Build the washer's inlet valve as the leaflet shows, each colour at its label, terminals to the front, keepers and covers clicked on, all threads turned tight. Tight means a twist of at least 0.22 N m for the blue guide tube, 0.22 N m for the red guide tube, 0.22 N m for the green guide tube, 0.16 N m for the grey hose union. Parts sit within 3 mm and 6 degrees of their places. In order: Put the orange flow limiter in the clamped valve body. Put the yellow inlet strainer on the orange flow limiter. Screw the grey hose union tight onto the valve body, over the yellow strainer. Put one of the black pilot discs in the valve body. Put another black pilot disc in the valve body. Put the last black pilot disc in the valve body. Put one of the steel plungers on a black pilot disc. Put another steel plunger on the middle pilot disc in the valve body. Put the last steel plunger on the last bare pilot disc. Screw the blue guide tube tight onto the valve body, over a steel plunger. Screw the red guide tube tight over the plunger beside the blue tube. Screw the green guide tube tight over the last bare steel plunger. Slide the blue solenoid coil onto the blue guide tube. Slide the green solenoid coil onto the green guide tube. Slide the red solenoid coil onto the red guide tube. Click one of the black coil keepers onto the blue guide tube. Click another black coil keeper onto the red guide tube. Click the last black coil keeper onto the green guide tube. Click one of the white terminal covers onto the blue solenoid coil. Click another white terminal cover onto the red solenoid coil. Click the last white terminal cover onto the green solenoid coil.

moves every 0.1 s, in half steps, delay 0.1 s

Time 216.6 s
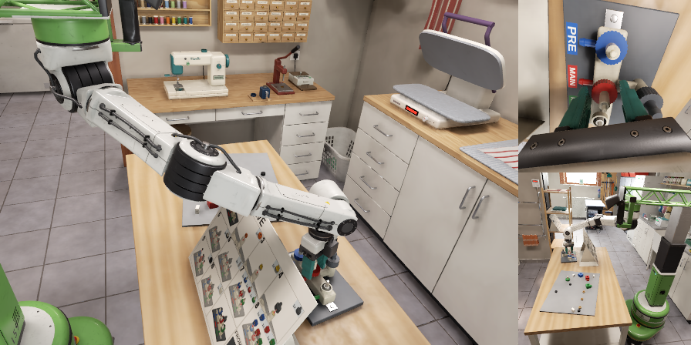C532 R551678417500600499566500575046e479588390

hold
R500500500500502500460
R500500500500502500490
R500500500500508500490
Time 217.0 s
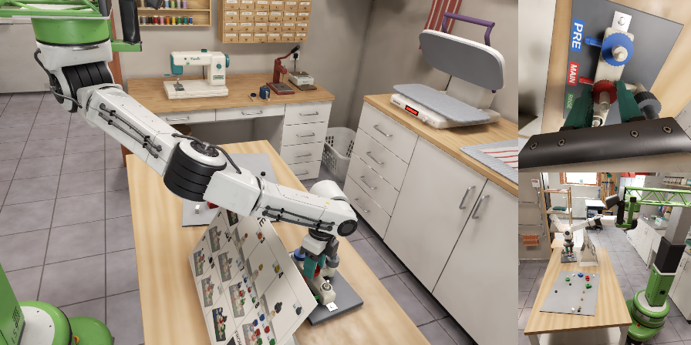C532 R551679417500600500562500578037e479588390

R500500500500550500490
R500500500499594498500
R500500500499614498500
R500500500500618500500
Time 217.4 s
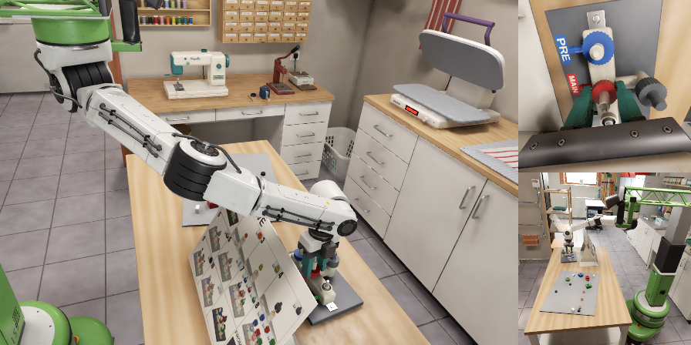C532 R551679417500600500591500542037e479588390

R500500500500620500500
R500500500500620500500
R500500500500620500500
R500500500500620500500
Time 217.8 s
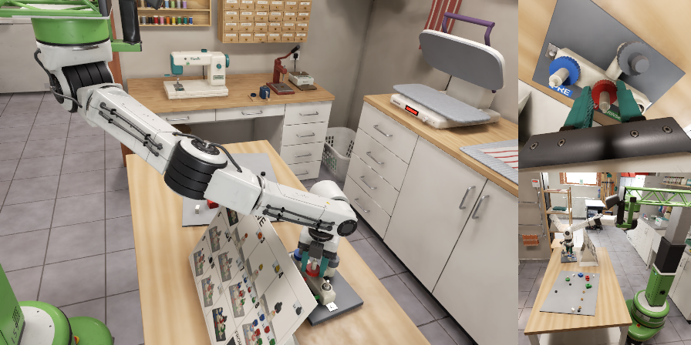C532 R551679417500600500589500455037e480588390

R500500500500620500500
R500500500500620500500
R500500500500620500500
R500500500500618500500
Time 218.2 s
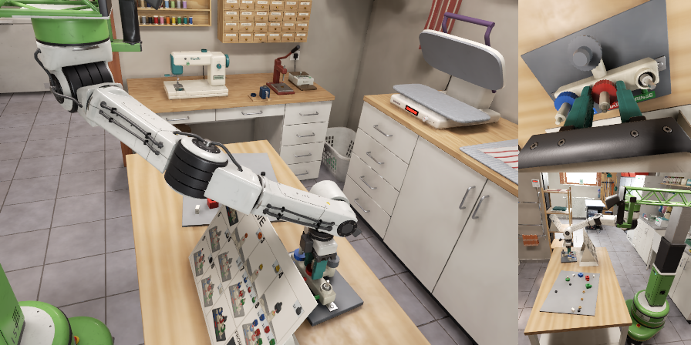C532 R551679417500600500520500402037e480587390

R500500500500618500500
R500500500500620500500e500502500
R500500500500620500500
R500500500500620500500
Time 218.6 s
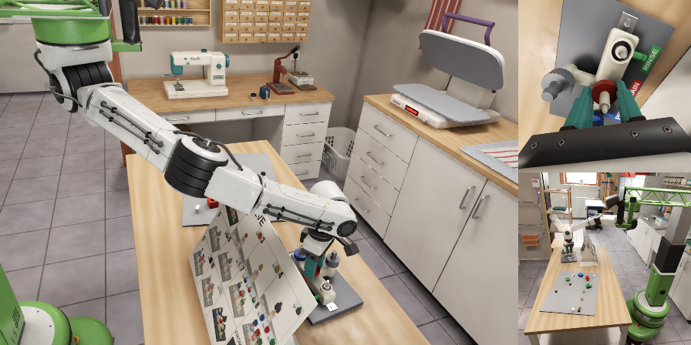C532 R551679417500600500436500423037e480587390

R500500500500620500500
R500500500498620501500
R500500500498620501500
R500500500500618500500
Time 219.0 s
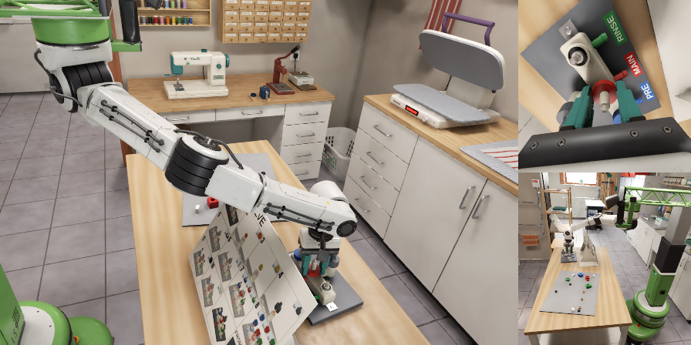C532 R551679417500600500400500491037e480586390

R500500500500618500500
R500500500500612500500
R500500500500570500500
R500500500500524500500
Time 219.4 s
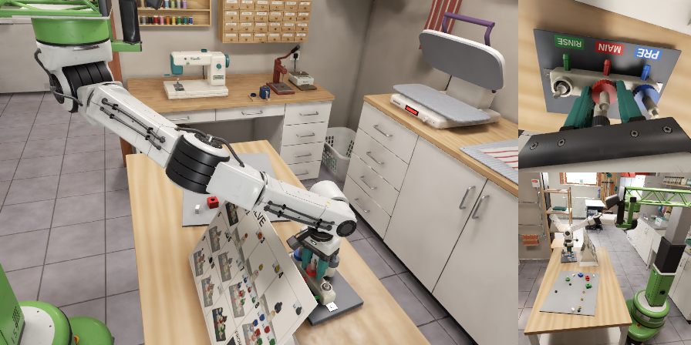C532 R551679417500600500429500571037e481585391

R500500500500504500500
hold
R500500500500500500510
R500500500500500500509
hold
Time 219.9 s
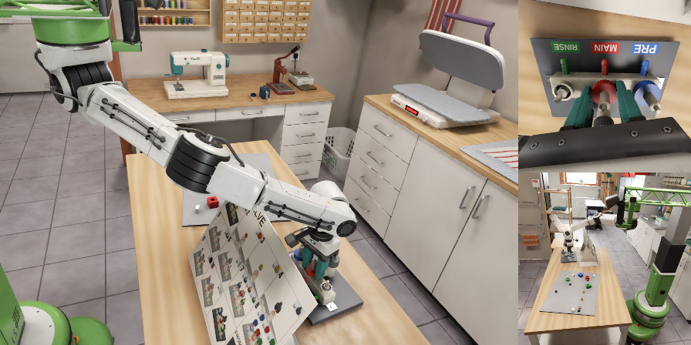C532 R551679417500600500437500578037e481585391

hold
hold
hold
R500498500500492500500
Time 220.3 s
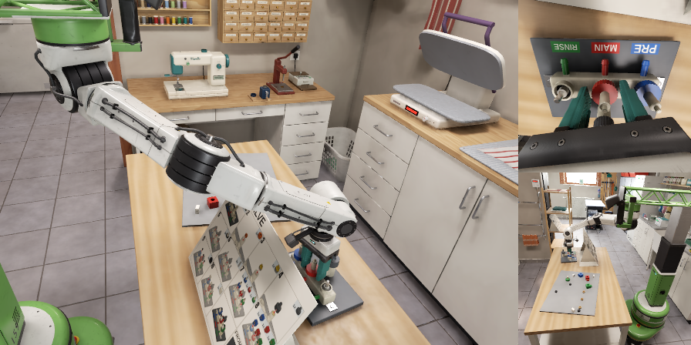C532 R551679417500600500437500578046e481585391

R500498500500450500500
R500498500500406500500
R500500500500386500500
R500500500500380500500
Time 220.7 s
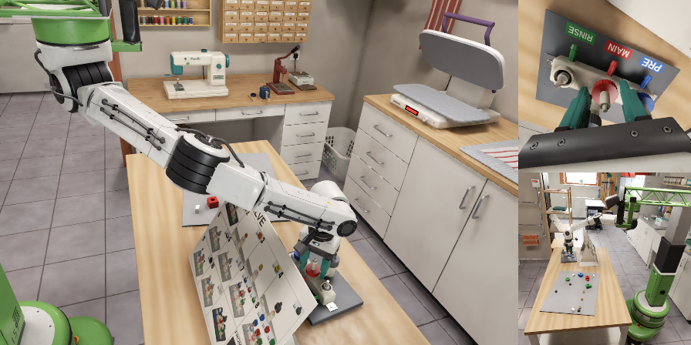C532 R551679417500600500414500551046e481585391

R500500500500380500500
R499498498500380500500
R497500500500380500500
R498500501500382500500
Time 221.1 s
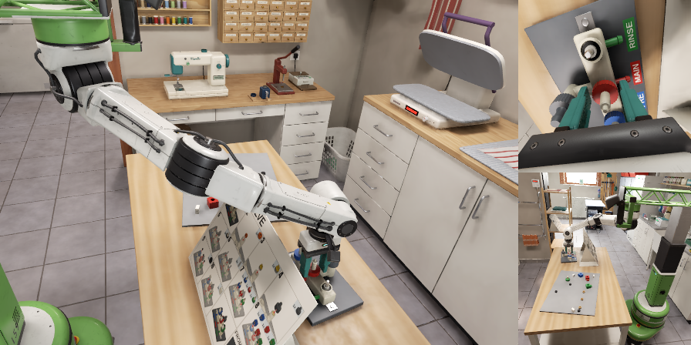C532 R551679417500600500411500454046e480586390

R500500500500382500500
R500498500500380500500
R500498500500380500500
R500500500500382500500
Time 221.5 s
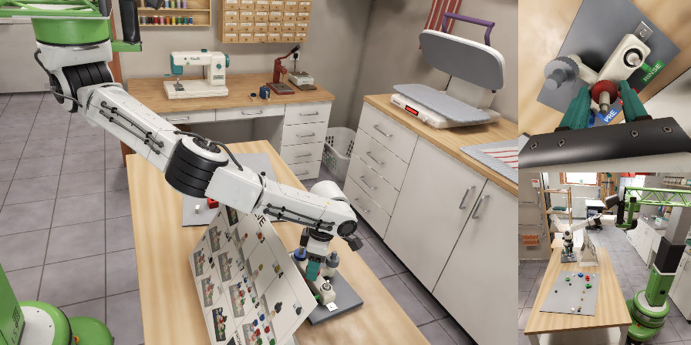C532 R551679417500600500481500402046e480587390

R500500500500382500500
R500500500500380500500
R500498500500380500500
R499498498500380500500
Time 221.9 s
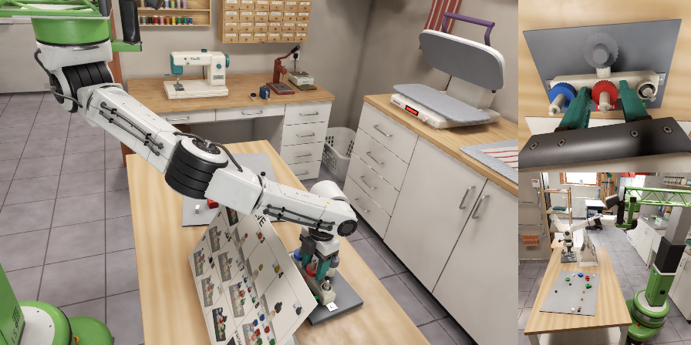C532 R551679417500600500565500424046e480587390

R499500498500380500500
R500500500501382502500
R500498500501382502500
R498498501500380500500
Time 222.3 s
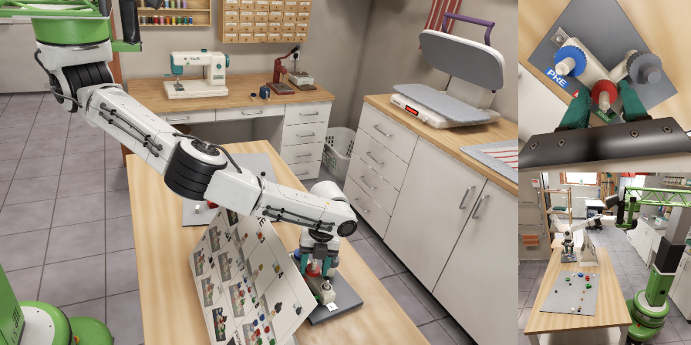C532 R551679417500600500600500503046e480588390

R500500500500380500500
R500500500500390500460
R500500500500430500460
R500500500500474500460
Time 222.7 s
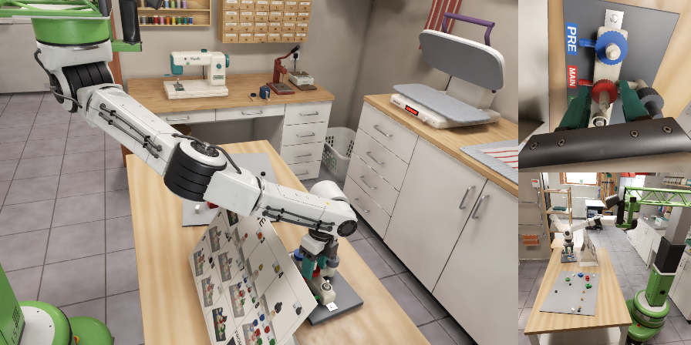C532 R551679417500600500566500575046e479588390

hold
hold
R498498501500502500462
R498498501500510500500
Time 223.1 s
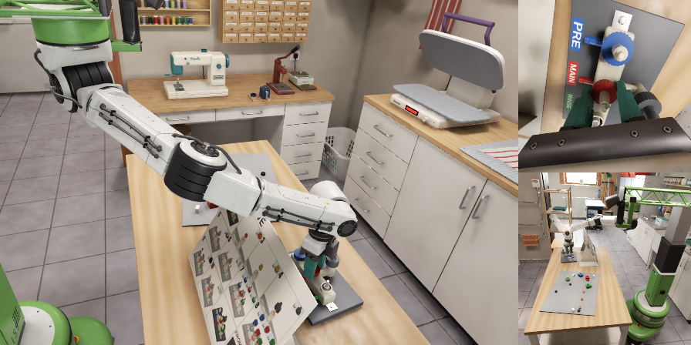C532 R551679417500600500562500579037e479589390

R498498501500550500500
R498498501500594500500
R498500501500614500500
R498500501500618500500
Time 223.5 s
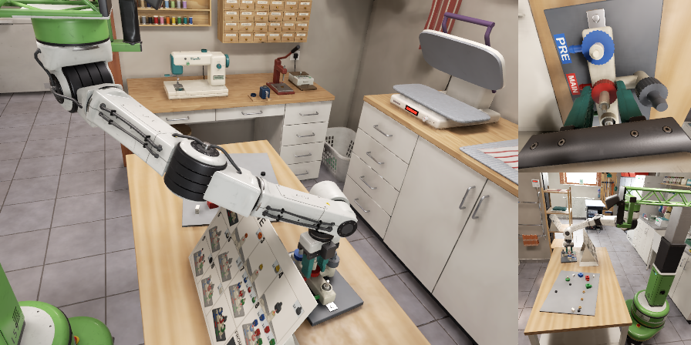C532 R551679417500600500591500541037e479588390

R500500500500620500500
R500500500500620500500
R501500502500618500500
R501500502499618498500
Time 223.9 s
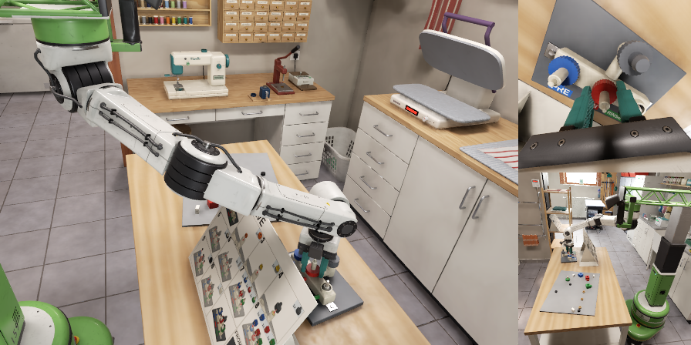C532 R551679417500600500589500455037e480588390

R501500502499620498500
R501500502499620498500
R501500502499618498500
R503500500499618498500
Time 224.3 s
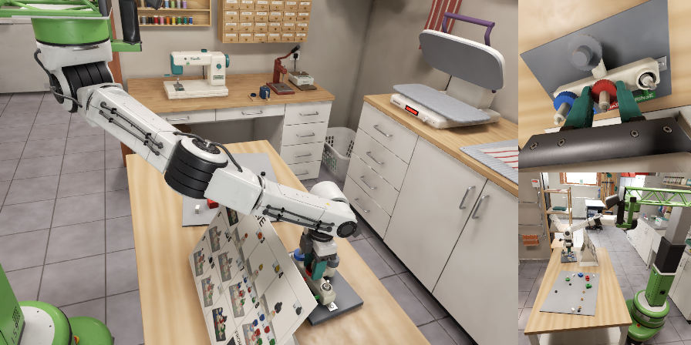C532 R551679417499600500521501402037e480587390

R502500499499620498500e500502500
R502500499497620500500
R502500499497620500500
R502500499497618500500
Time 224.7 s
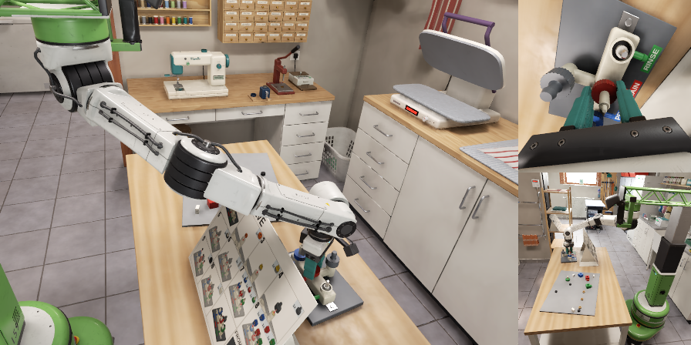C532 R551679417500600501437500423037e480587390

R502500499498618501500
R502500499498616501500
R502500499500598500500
R502498499500576500500
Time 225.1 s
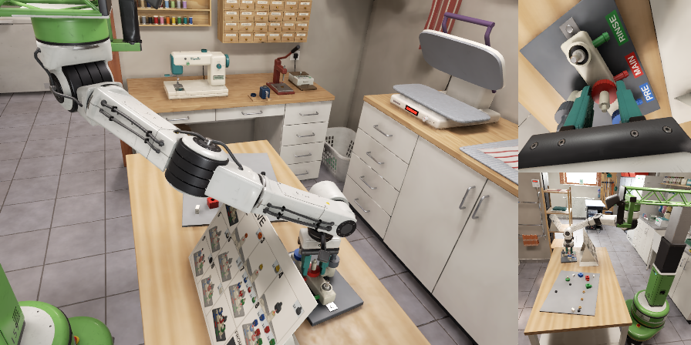C532 R551679417500600500400500496037e480586391

R500500500500560500500
R500500500500548500500
R500500500500528500500
hold
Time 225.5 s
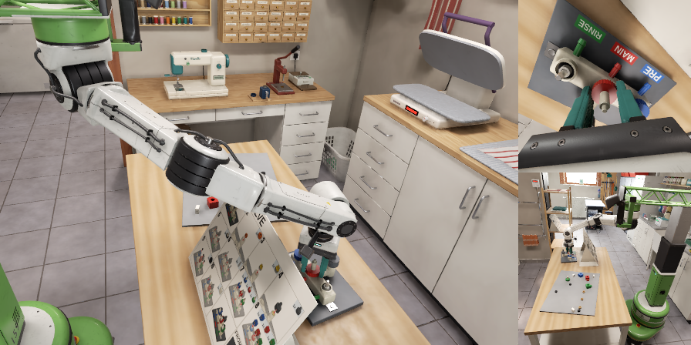C532 R551679417500600500407500536037e480586391

hold
R500500500500516500500
R500500500500530500500
R500500500500534500500
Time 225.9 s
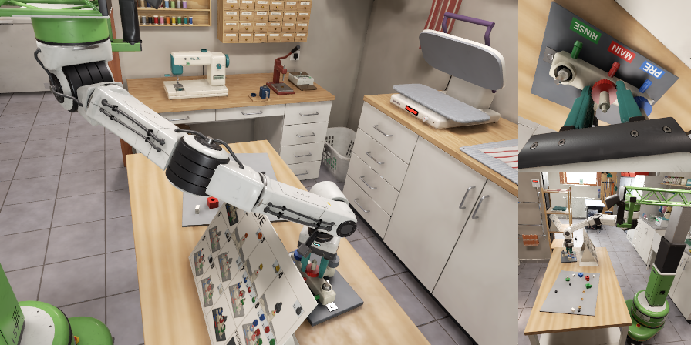C532 R551679417500600500410500544037e480586391

R500500500500534500500
R500500500500526500500
hold
hold
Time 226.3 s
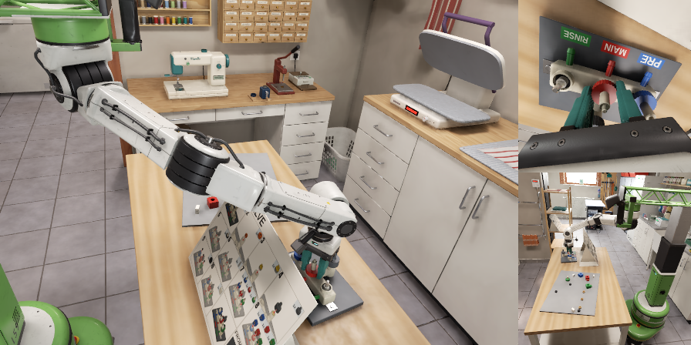C532 R551679417500600500419500559036e481586391

R500500500500504500510
hold
hold
hold
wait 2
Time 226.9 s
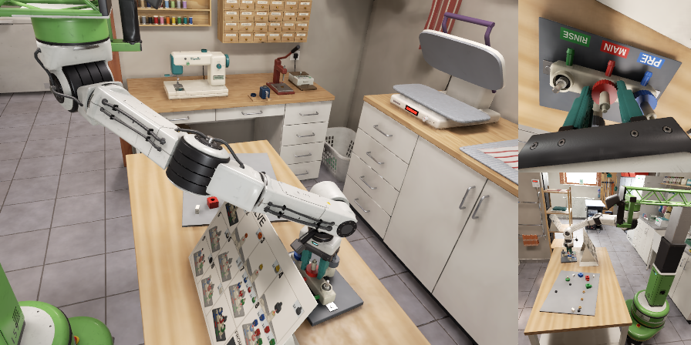C532 R551679417500600500420500560043e481586391

R500498500
hold
hold
hold
R500484500
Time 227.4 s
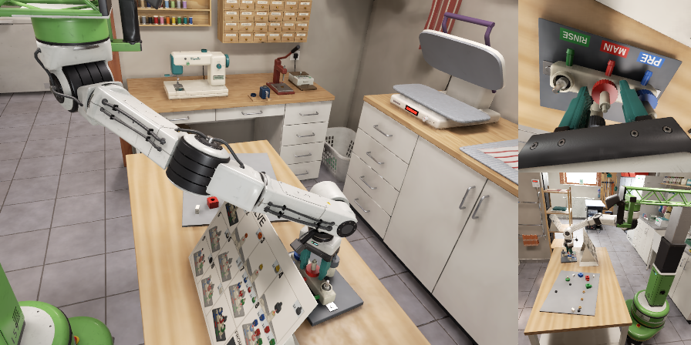C532 R551679417500600500420500560046e481586391

R498464501500498500500
R497436505500494500500
R493420514500486500508
R483436541500460500500
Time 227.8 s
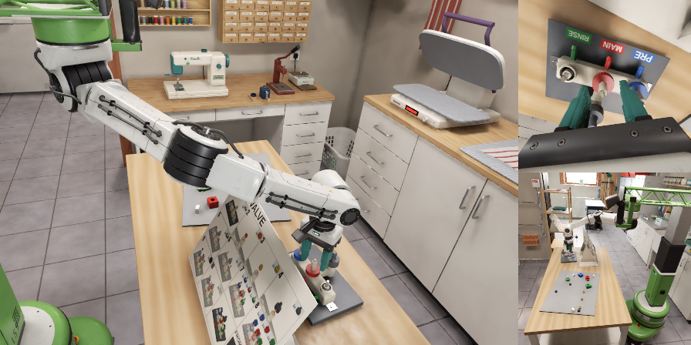C532 R551669418500600500418500558046e480581389

R471466570500434500500
R467490584500424500500
R464500584501422502500
R466506583500422503500
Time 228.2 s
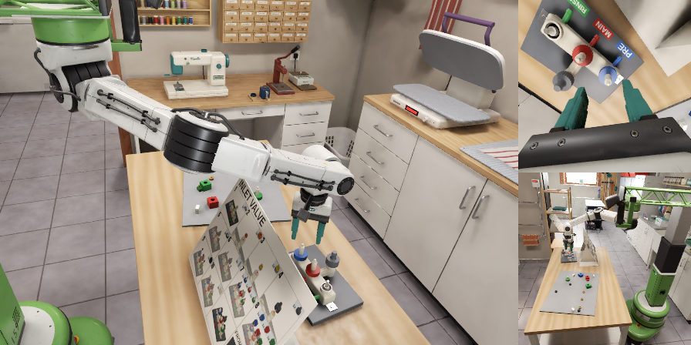C532 R544663433500600500401500513054e481573389

R466506583500422500500
R466508583500422500500
R466506583500424500500
R466506583500424500500
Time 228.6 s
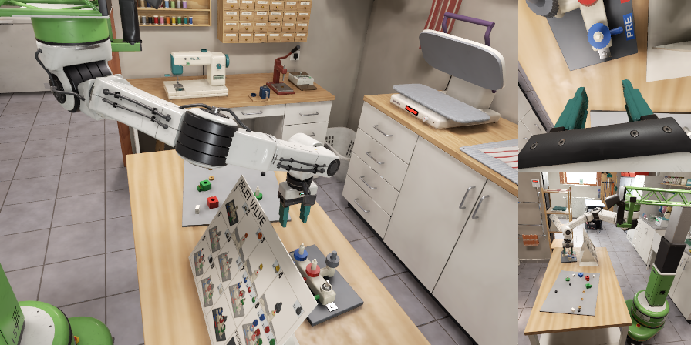C532 R537664450500600500411500455054e484573394

R464506584501422502500
R464508584501422502500e524516543
R466508583500422500500
R466506583500424500500
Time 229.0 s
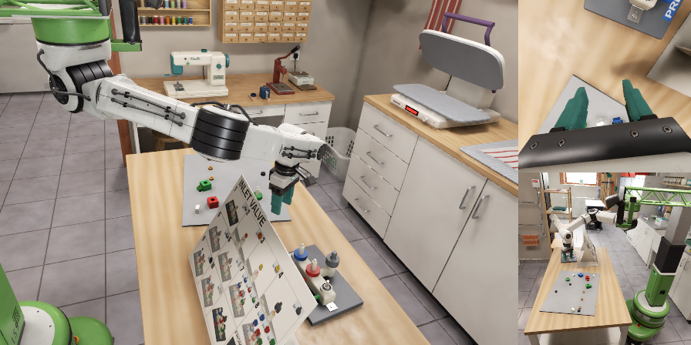C532 R529666469500600500450500413054e489575402

R466506583500424500500
R466508583500422500500
R466506583500422500500
R466508583500422500500
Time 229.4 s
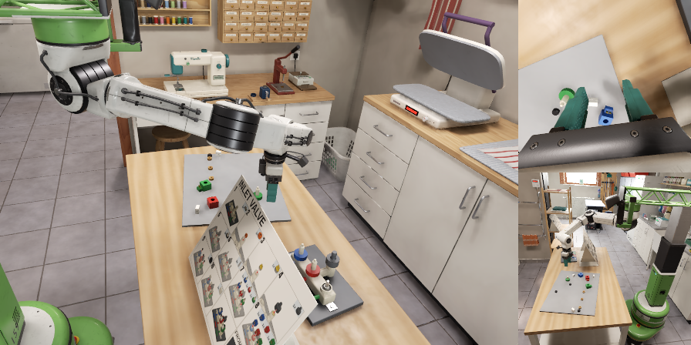C532 R522668487500600499507499400054e495576414

R466512583501422502500
R466518580501426502500
R469526571502434499500
R479530550502454499500
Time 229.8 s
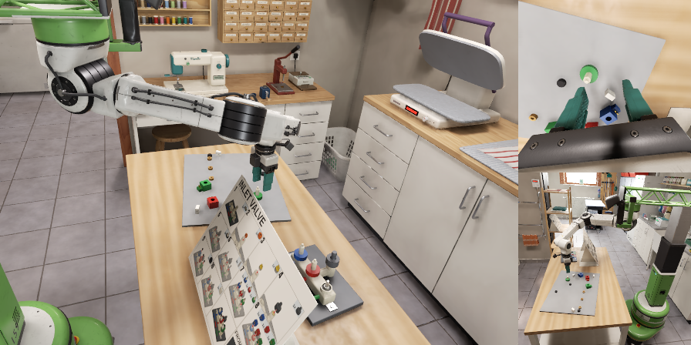C532 R514671504500600500560500420054e498579429

R488528526500474500500
R497516508
hold
hold
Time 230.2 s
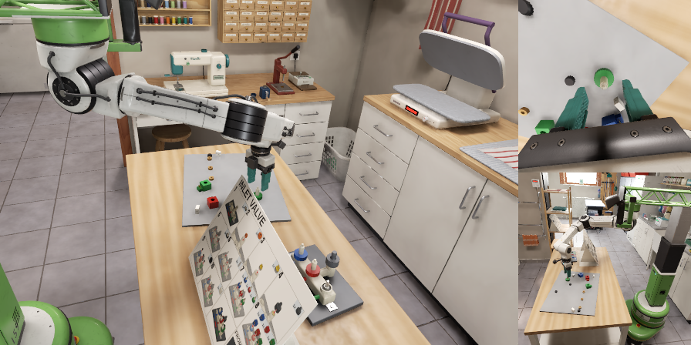C532 R512676510500600499573500432054e499583436

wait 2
R498514501
R500530503
R500544503
R501550502
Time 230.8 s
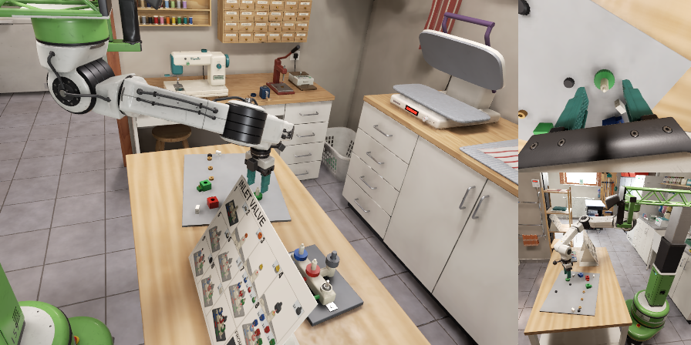C532 R512679510500600500573500431054e499585437

R500544500
R500532500
R500516500
hold
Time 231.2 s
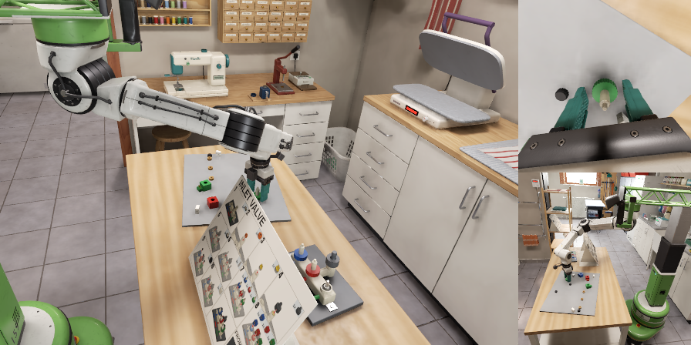C532 R512688510500600500573500431054e498591439

hold
R499498498500500500460
R499498498500500500460
R500498500500500500460
hold
R500500500
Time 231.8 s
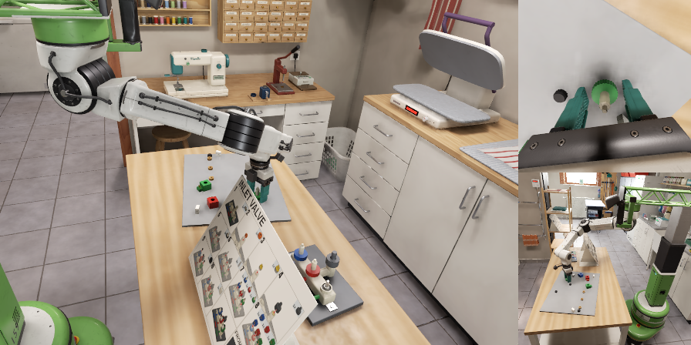C532 R512689510500600500573500431049e498591439

R500500500500500500460
R500500500500500500463
hold
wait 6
R500484500
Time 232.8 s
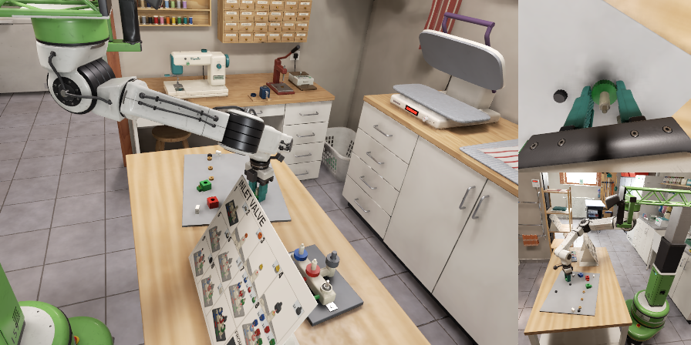C532 R512689510500600500573500431037e498591439

R500466500
R502438496500498500500
R504420486500494500500
R517424456500480500500
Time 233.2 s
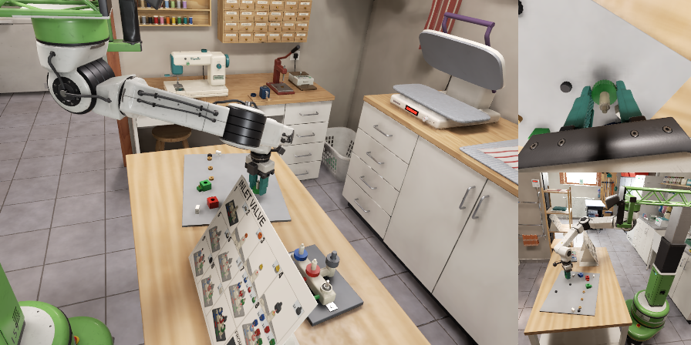C532 R513679509500600500574500432037e499586437

R529442430501466502500
R539464411501458502500
R540480402498454501500
R540490399498454501500
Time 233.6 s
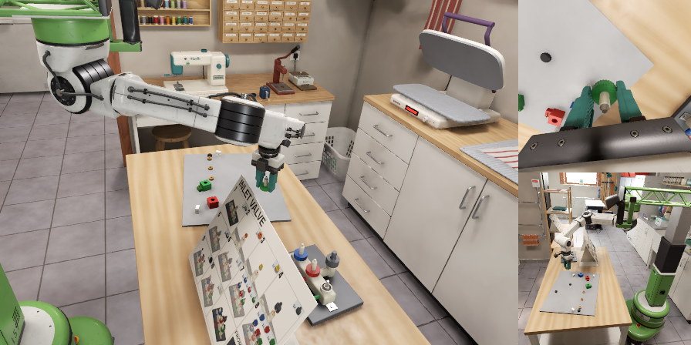C532 R518669496500600501586500450037e497577423

R541492401500454500500
R543492400500452500500
R543492400500452500500
R541492401500454500500
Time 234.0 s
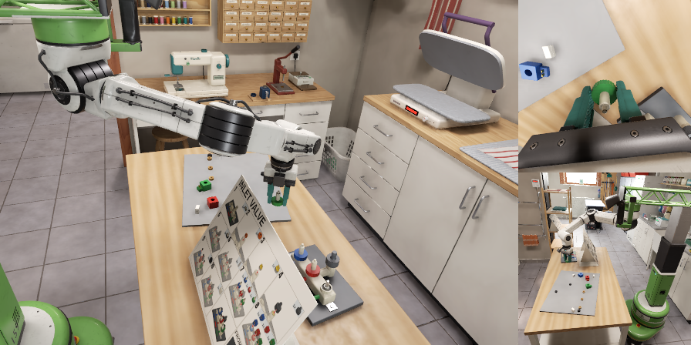C532 R529667472500600500599500487037e492575408

R541492401499454498500
R541492401499452498500
R541492401500452500500
R541492401500452500500
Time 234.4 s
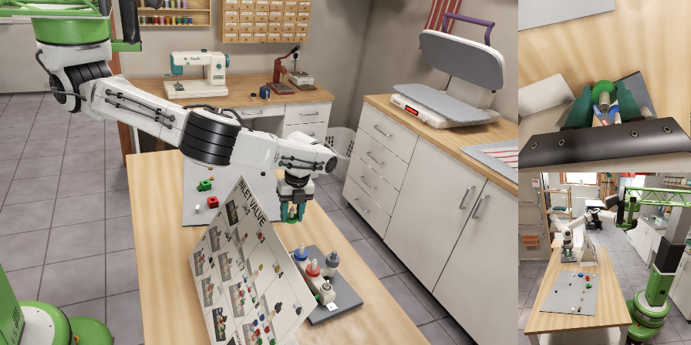C532 R537665453500600500598500518037e486574396

R543492400500452500500
R541492401500452500500
R541492401499454498500
R541492401499454498500
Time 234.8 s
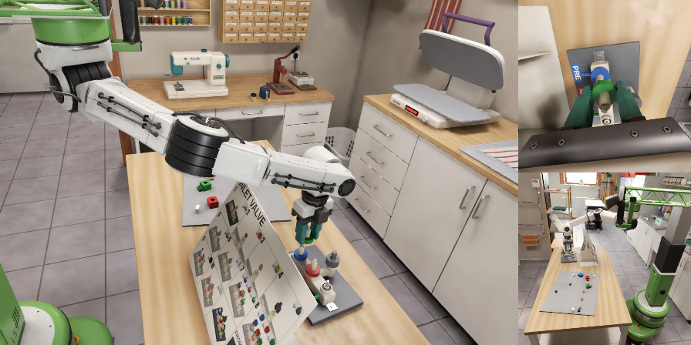C532 R547664428500600500583500555037e481576389

R543494402500452500500
R539510408498456501500
R533524422499462498500
R521532450499474498500
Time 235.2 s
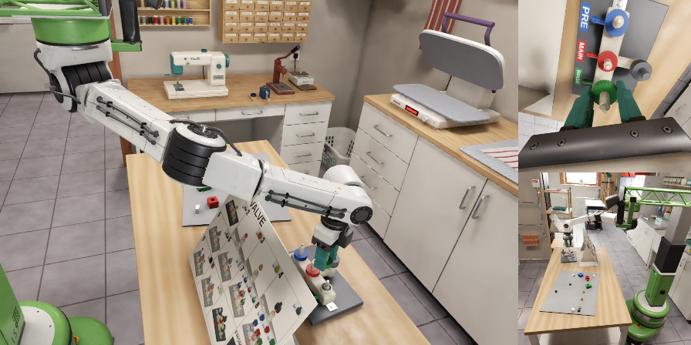C532 R555664410499600500564500577037e480579388

R509530479
R503518497
R502506499
hold
